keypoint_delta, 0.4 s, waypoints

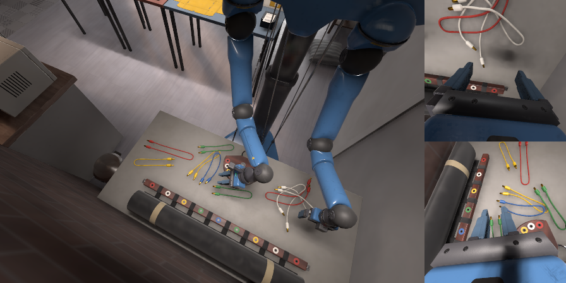R 32 891 231, -70 71 9, 12 0 99, 27. L 426 918 52, 0 100 0, 90 0 -43, 94. Base. Camera 1080, -1 90 43, 100 1 0

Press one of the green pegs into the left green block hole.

R500584500 L500585500 B500500500
